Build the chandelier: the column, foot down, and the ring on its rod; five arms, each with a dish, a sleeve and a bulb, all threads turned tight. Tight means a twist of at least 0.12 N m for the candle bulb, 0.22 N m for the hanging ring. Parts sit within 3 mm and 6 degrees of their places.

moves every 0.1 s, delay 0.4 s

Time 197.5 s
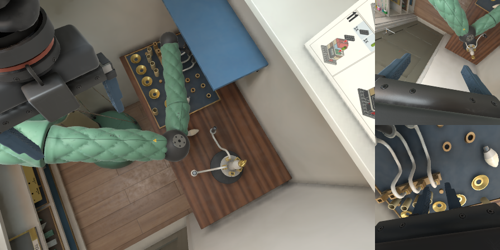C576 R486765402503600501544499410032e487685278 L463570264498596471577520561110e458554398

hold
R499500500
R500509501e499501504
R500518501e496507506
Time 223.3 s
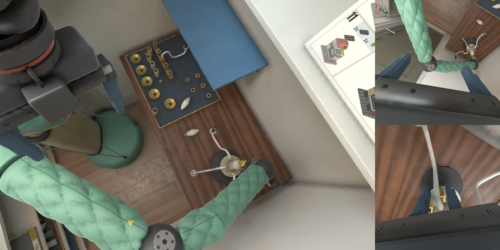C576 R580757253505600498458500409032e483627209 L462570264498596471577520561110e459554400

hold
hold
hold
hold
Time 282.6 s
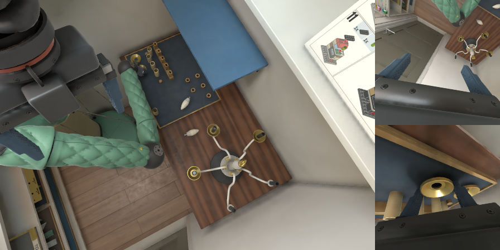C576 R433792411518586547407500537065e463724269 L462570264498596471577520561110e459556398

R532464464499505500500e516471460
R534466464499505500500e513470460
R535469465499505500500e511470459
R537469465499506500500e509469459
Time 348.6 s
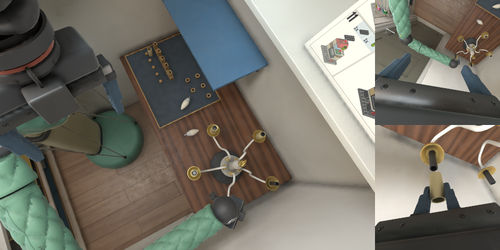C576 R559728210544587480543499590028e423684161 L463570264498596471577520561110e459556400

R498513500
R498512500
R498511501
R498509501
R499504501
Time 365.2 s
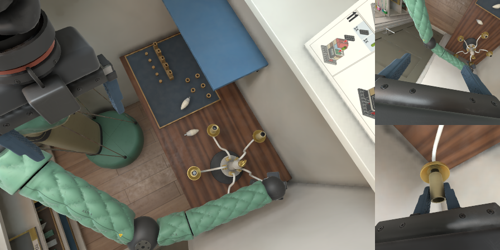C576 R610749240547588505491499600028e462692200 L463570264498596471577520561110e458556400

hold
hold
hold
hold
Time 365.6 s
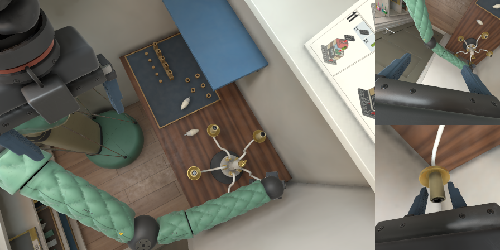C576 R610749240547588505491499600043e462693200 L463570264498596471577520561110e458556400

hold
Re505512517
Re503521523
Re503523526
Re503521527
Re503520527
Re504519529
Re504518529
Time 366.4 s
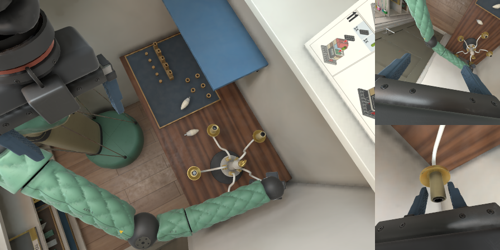C576 R610749240547588505491499600043e461700205 L462570264498596471577520561110e458556400

Re505514527
hold
R499498501
hold
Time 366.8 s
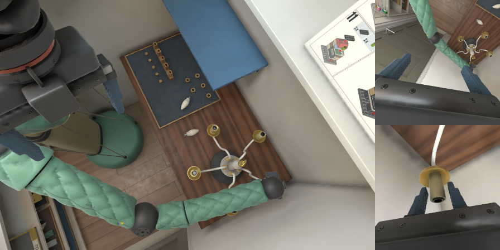C576 R610749240547588505491499600043e459709213 L463570264498596471577520561110e459556400

hold
hold
R496487500
R493475500
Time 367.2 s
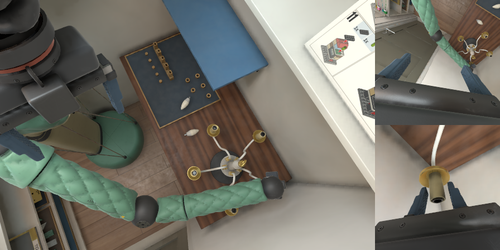C576 R610749240547588505491499600043e459711215 L462570264498596471577520561110e459556399

R488462498
R484453498
R479448505
R475451518499498500500
R474462533497495501500
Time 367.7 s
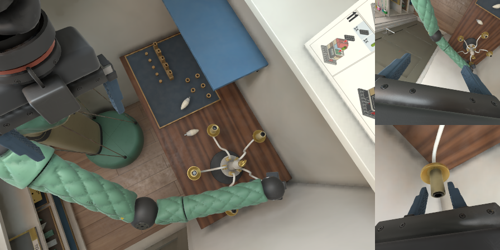C576 R608743240547588505491499600043e458710212 L463570264498596471577520561110e458556400

R474472544496491501500
R476486553495488501500
R478500555493487502500
R480511554493486502500
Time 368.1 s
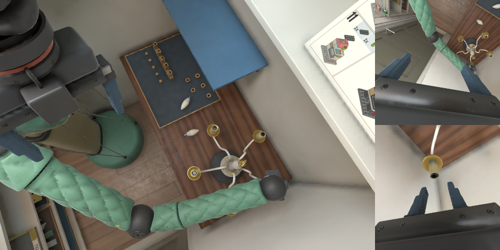C576 R598721246547588504488502599043e456708207 L462570264498596471577520561110e458556400

R482519554493485501500
R484526550493484501500
R486530548493484502500
R488533547493484502500
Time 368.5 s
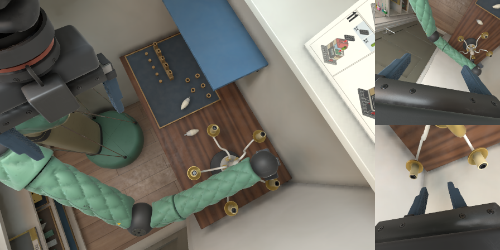C576 R588720269544589505469511594043e457710211 L463570264498596471577520561110e459556400

R489536547492483501500
R490537545492483501500
R490536543493483501500
R489537545493483501500
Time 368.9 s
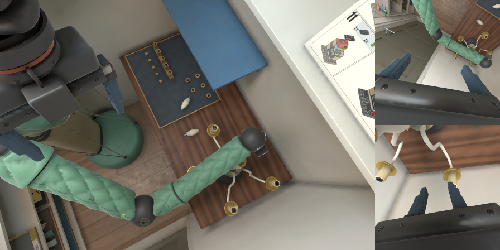C576 R583734291541591505447520582043e458714219 L462570264498596471577520561110e459556399

R490536543493484501500
R490536544494483502500
R489536546494483502500
R489534546494483501500
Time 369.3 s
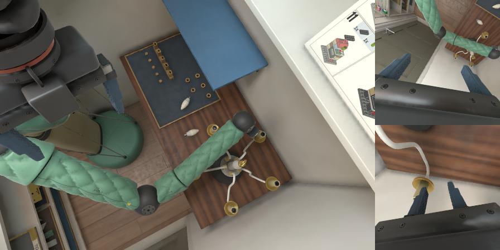C576 R579749308539592505429526566043e460718229 L463570264498596471577520561110e459556399

R489531547494484501500
R488528549494484501500
R487526550495484501500e510498541
R486522550495485501500
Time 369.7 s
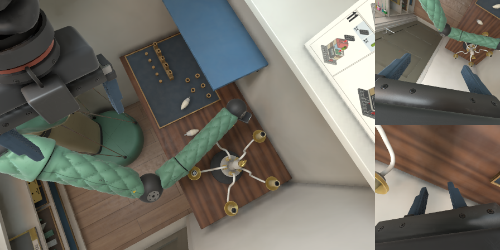C576 R576766328535594505414530542043e463720241 L462570264498596471577520561110e459556399

R485520554495485501500
R484516554496487502500
R483511555496488502500
R483506556497488501500
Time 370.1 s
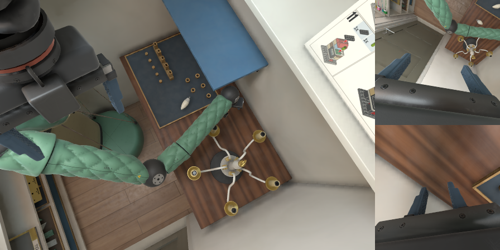C576 R571779349532595505406531517043e466720257 L463570264498596471577520561110e458555399

R482503557497490501500
R481498556498494501500
R481494555499497501500
R482490553500498501500
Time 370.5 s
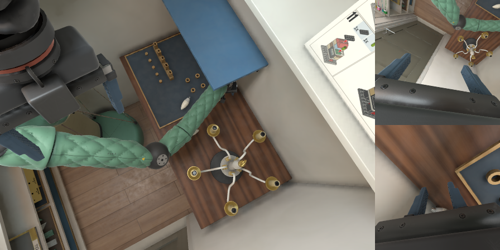C576 R564786374529596505404529496043e468720277 L462570264498596471577520561110e459555398

R483488550500499501500e499484551
R488491538e499484542
R492494526
R496496512
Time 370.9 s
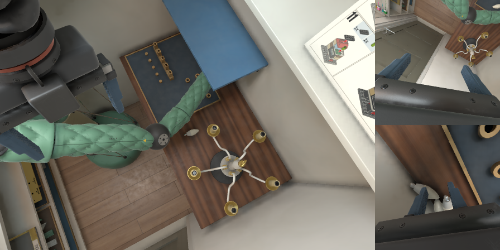C576 R557786398526596505405527487043e467717297 L462570264498596471577520561110e458555398

R498497503
hold
hold
hold
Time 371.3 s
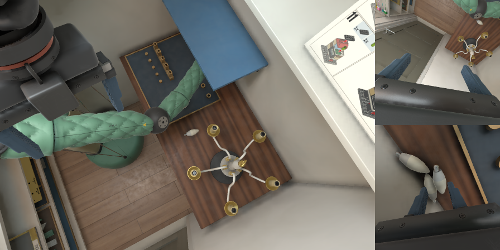C576 R553783414525597504404526486043e466713308 L462570265498596471577520561110e459555398

hold
R499499499
R499499498
hold
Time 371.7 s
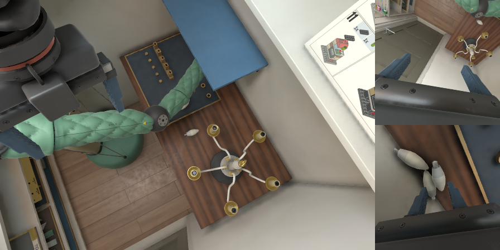C576 R553783414526597505404526486043e466713308 L462570264498596471577520561110e459555398

hold
hold
R501506499
R503515500
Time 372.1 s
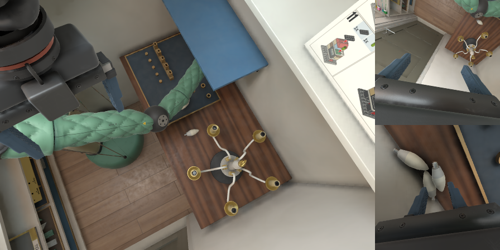C576 R553783413526597505404526486043e466713308 L462570264498596471577520561110e459555398

R504520501501500501500
R503519501
R497512499
R490504499
R487501498
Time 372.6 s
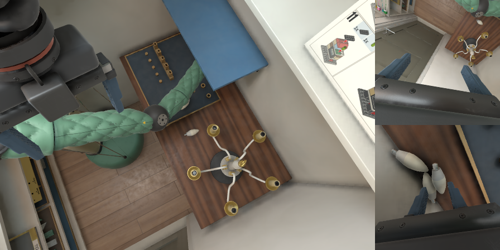C576 R554789414525597505404525486043e465713311 L462570264498596471577520561110e459555398

R488503497
R492507498
R496509500
R499506500
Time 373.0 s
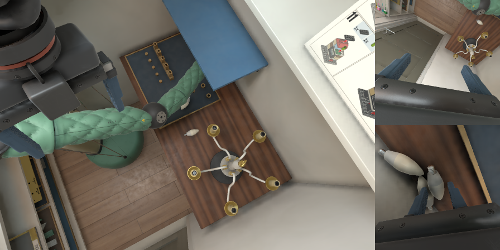C576 R552793414525597505404525487043e463716310 L462570265498596471577520561110e459555398

hold
hold
R498497499500500499486
hold
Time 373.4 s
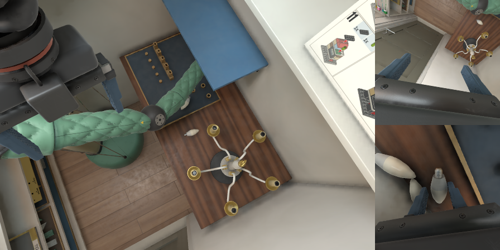C576 R550797413525597506404525487043e462717311 L462570264498596471577520561110e459555398

R499498499
hold
hold
hold
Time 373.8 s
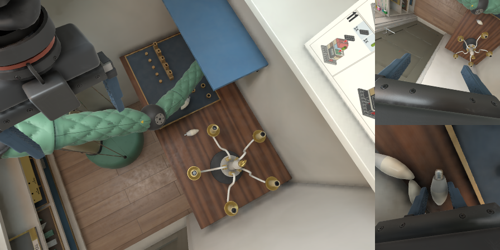C576 R550797413525597505404526487040e462717310 L462570264498596471577520561110e459555398

R499488499501500501500
R499478497
R499477489503499501500
R496481480506498502500
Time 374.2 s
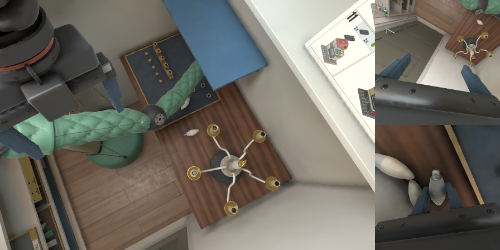C576 R550797413525597505404526487034e462717310 L462570264498596471577520561110e459555398

R489485466508497504500e502514452
R480488457510497505500e496519440
R474489453511497505500
R470488451512496506500
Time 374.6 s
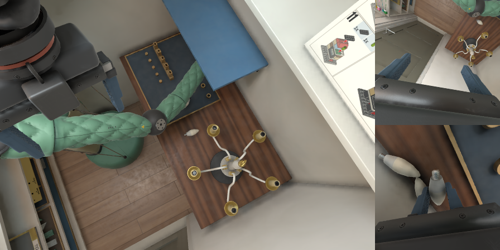C576 R549788407522597512404524486034e464719300 L462570265498596471577520561110e459555398

R469487453512496506500
R468485453513496506500
R468483455513496506500
R467482455513496506500
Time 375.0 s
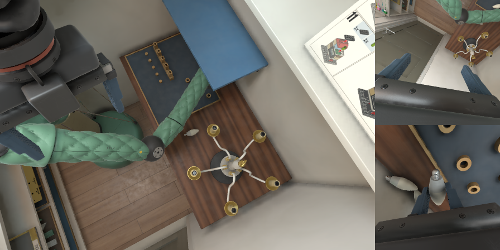C576 R539784389516595527403520485034e459729270 L462570264498596471577520561110e459555398

R468480456514496507500
R469478455514496507500
R470476457514495506500
R470475457514495506500
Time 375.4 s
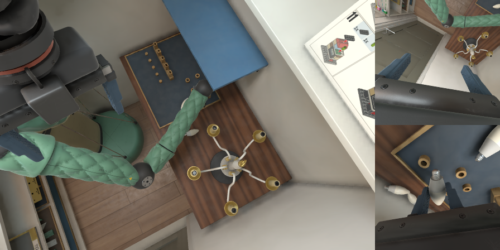C576 R525777369506589545403515483034e447735242 L462570264498596471577520561110e459556399

R470473455515496507500
R471471456515496507500
R473470457515495507500
R474468455516495507500
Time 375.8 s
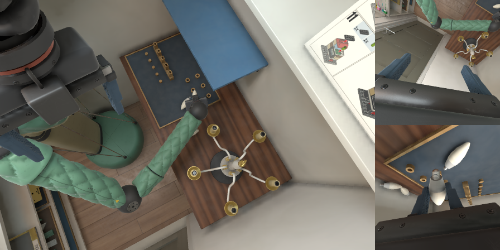C576 R512767349495577563403510479034e434736218 L462570264498596471577520561110e459556399

R476467457515495507500
R478466455515495507500
R481465455516495507500
R483464453516496507500
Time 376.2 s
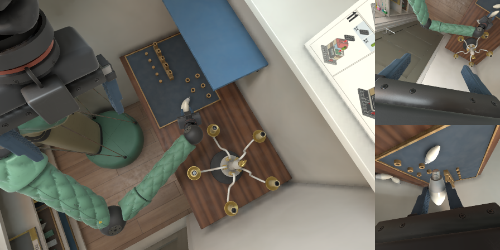C576 R499752326482558580404505474034e419733198 L462570264498596471577520561110e459556399

R486464453515496507500
R489465453515495506500
R494465450515495506500
R499467449515496507500
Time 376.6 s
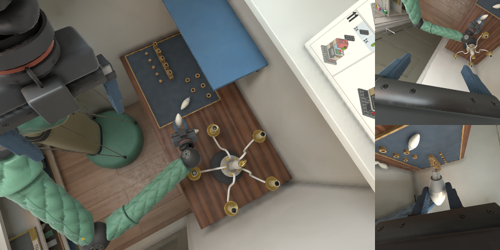C576 R491737306472536589405502469034e406728184 L462570264498596471577520561110e459556400

R507471448515496507500
R514477449514496506500e505499500
R523486451514496506500e514502507
R531494452514496506500e523506514
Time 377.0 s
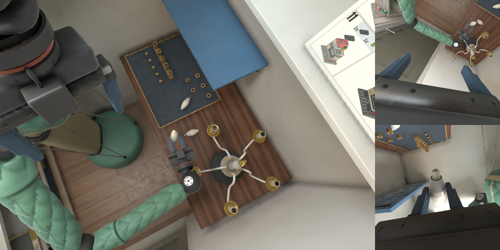C576 R489724286465516592407501464034e397724176 L462570264498596471577520561110e459556400

R535505459512496505500e529509521
R535513467509497504500e533509525
R527516479506498503500e528507522
R517514488
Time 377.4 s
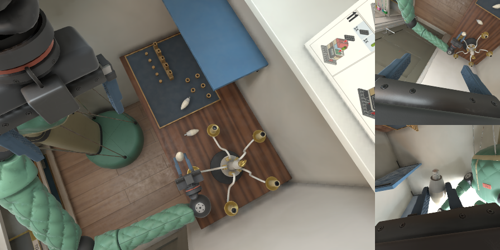C576 R501718261458491590409501458034e400724177 L463570264498596471577520561110e459556400

R508507495
hold
R498499501
hold
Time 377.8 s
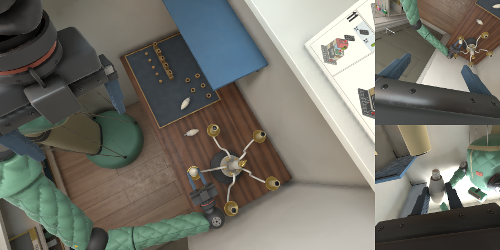C576 R512725252456483588410501456034e409726184 L463570264498596471577520561110e459556400

hold
hold
R500499502
R500499502
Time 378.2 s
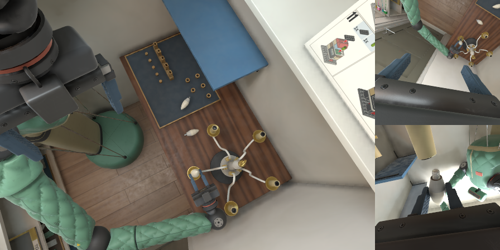C576 R512725252456483588410501456034e410726184 L462570264498596471577520561110e459556400

hold
hold
R498504500506500493500
R497510500510500488500
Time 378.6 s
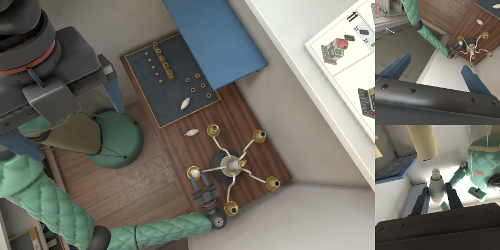C576 R512725253456483588410501456034e411727185 L463570264498596471577520561110e459556400

R498514501508500491500
R499513501504500496500
R498508501
hold
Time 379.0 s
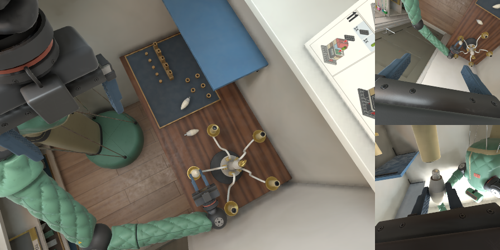C576 R512728252455480587411513456034e411730188 L462570264498596471577520561110e459556400

hold
hold
R500500501499500499512
hold
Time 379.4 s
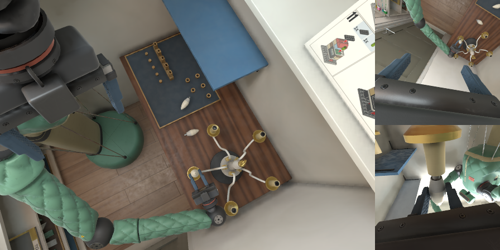C576 R512731252454478586412518457034e411732191 L462570264498596471577520561110e459556400

hold
hold
R498497501
hold
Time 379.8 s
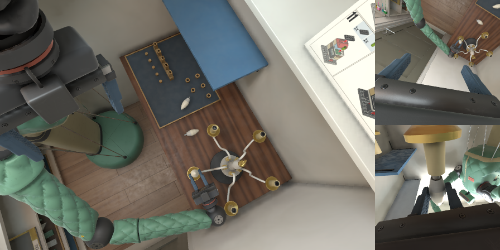C576 R512732252453479586412518457046e411732191 L462570264498596471577520561110e459556400

hold
hold
hold
hold
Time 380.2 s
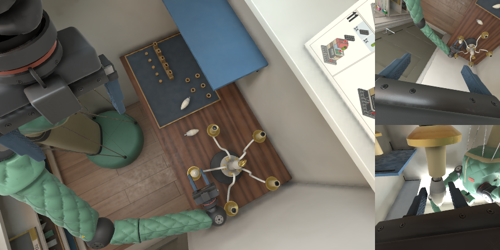C576 R512732252453479586412519457046e411732191 L463570264498596471577520561110e459556400

hold
Re508493497
Re511483487
Re513478483
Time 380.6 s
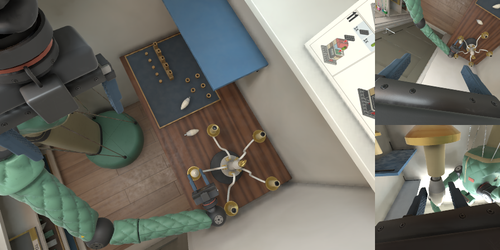C576 R512732252454479586412519457046e411732191 L462570264498596471577520561110e459556400

Re513477484
Re514477485
Re515477487
Re515478489
